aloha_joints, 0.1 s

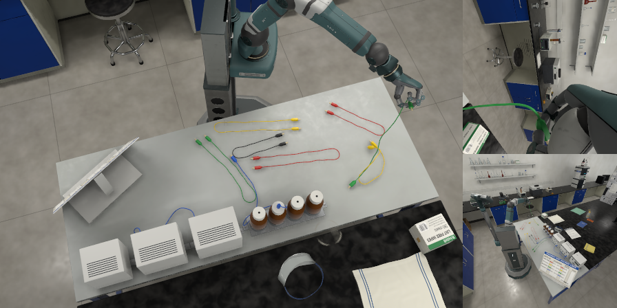R joints 32 19 86 17 -58, 624 -378 451, 17 -71 -69, 98 18 5, 1, tips 17 37 105, 18 61 107, 6 45 62. Torso joints 661. Base. Camera 120 -1260 1943, -6 41 -91, 100 9 -3
[0.560, 0.323, 1.505, 0.291, -1.013, 0.01, 0.017, 0.037, 0.105, 0.018, 0.061, 0.107, 0.006, 0.045, 0.062, 0.661, 0.000, 0.000, 0.000]

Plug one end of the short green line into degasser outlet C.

[0.535, 0.336, 1.349, 0.421, -1.012, 0.00, 0.018, 0.046, 0.101, 0.020, 0.052, 0.102, 0.006, 0.046, 0.062, 0.661, 0.000, 0.000, 0.000]
